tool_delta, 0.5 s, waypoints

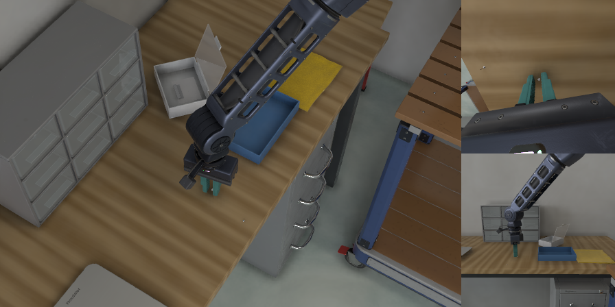R -27 1318 824, 0 100 0, -93 0 37, 14. Camera 1337, 1 82 57, 100 -1 0

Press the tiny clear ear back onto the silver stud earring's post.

R500500505500500500493
